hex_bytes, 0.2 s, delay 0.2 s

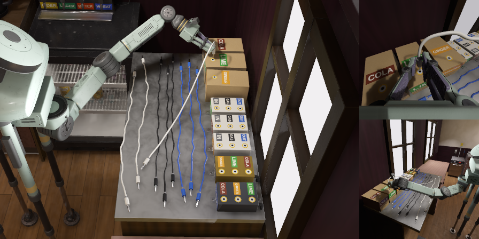R 175 1252 1591, 81 46 -36, -42 4 -91, 14. Base. Camera 1433, 2 74 67, 100 -3 0

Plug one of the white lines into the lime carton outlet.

78580B8377F3818821FEF800800800
